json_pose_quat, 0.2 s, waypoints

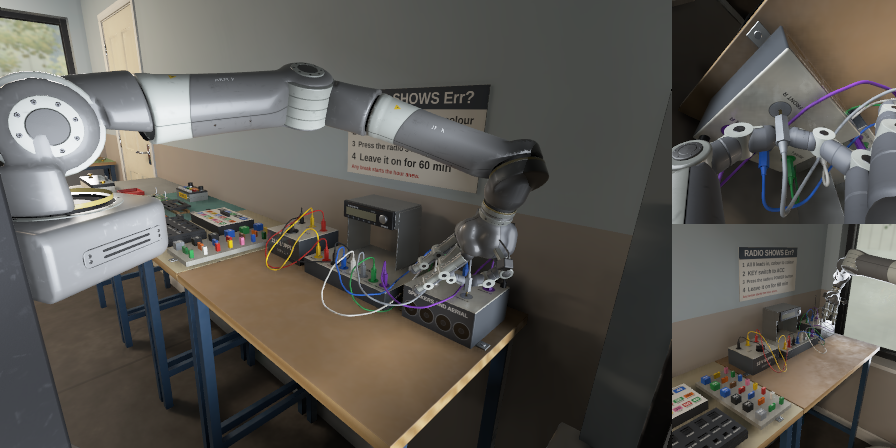R 505 -536 974, 28 19 -94, -32 94 10, 7, tips 0 -18 157, 30 107 171, 0 12 160, -30 107 171. Base. Camera -263 -508 1323, 90 32 -29, 34 -94 1
{"arm": {"position": [0.505, -0.536, 0.974], "rotation": [0.155, -0.154, 0.973, 0.075], "gripper": 0.007, "thumb": [0.000, -0.018, 0.157], "index": [0.030, 0.107, 0.171], "middle": [0.000, 0.012, 0.160], "ring": [-0.030, 0.107, 0.171]}, "base": [0.000, 0.000, 0.000]}

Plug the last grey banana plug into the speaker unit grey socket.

{"arm": {"position": [0.505, -0.537, 0.971], "gripper": 0.000, "thumb": [0.000, -0.012, 0.154], "index": [0.030, 0.108, 0.171], "middle": [0.000, 0.001, 0.155], "ring": [-0.030, 0.108, 0.171]}}
